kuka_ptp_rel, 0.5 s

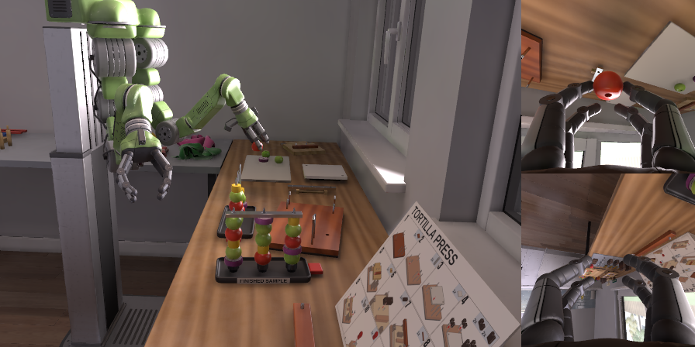R joints 63 -23 50 109 139 114 56, 273 -609 247, 26 -64 -72, 93 38 0, 44, tips 18 -30 147, 18 30 147, -18 30 146, -18 -30 147. L joints -22 -8 37 105 104 139 67, 516 120 199, 50 19 -85, -35 94 1, 37, tips 19 26 146, 18 -27 146, -18 -18 144, -18 18 144. Torso joints 733. Base. Camera 537 -1549 585, -1 96 -29, 100 2 2

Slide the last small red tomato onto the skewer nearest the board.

R: GRIP(44.3)
L: PTP_REL {A1 -18.52, A2 5.55, A3 3.73, A4 -8.87, A5 -11.39, A6 7.49, A7 1.67}
L: GRIP(22.6)
